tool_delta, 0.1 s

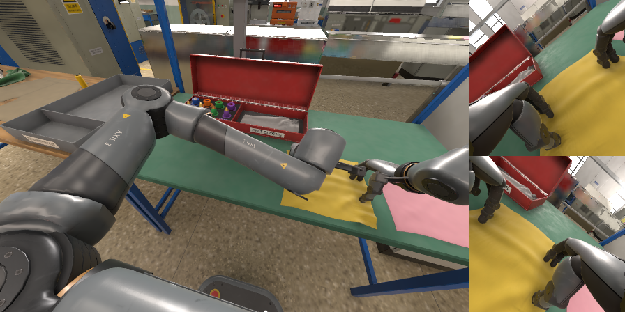R 379 401 262, -1 100 1, 28 -1 96, 62, tips 17 7 124, 27 86 125, 6 86 125, -13 40 67. L 209 397 320, 1 100 2, -26 3 -97, 39, tips 17 -12 124, 24 -55 125, 6 -80 129, -13 -41 62. Base. Head 14 46. Camera 418, 0 72 70, 100 0 0

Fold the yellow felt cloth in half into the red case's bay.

R500500504501500500490t500501500i499493502m500492503r500500500 L500504508497500500485t500500500i500500500m500515498r500500499 B500500500
